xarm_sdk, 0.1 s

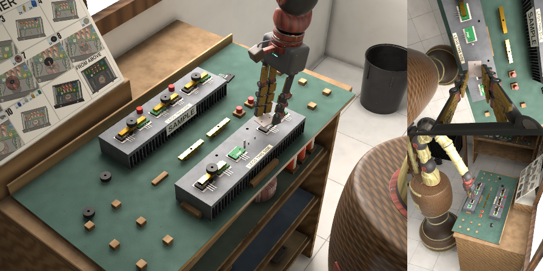R 221 -349 128, 15 4 -99, 36 -93 2, 31. Base. Camera 616 502 890, -20 -72 -67, -96 28 -2
arm.set_servo_cartesian([221.4, -348.8, 128.4, 179.0, -8.6, 21.1])
arm.set_gripper_position(202)
base.move(0.0, 0.0, 0.0)

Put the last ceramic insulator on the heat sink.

arm.set_servo_cartesian([254.7, -342.8, 107.6, 179.1, -9.6, 32.6])
arm.set_gripper_position(179)
